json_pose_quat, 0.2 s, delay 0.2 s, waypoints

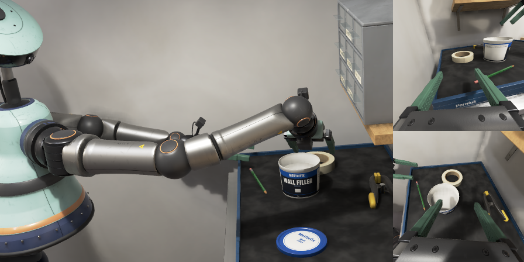R 548 -578 999, 63 34 -70, 48 -88 1, 80. L 611 -270 892, 57 -80 -16, -81 -58 0, 80. Camera -480 -1430 1580, 57 74 -35, 75 -65 -12
{"right": {"position": [0.548, -0.578, 0.999], "rotation": [0.093, -0.893, -0.229, -0.375], "gripper": 0.080}, "left": {"position": [0.611, -0.270, 0.892], "rotation": [0.295, 0.677, -0.350, 0.576], "gripper": 0.080}}

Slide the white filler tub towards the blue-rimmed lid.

{"done": true}
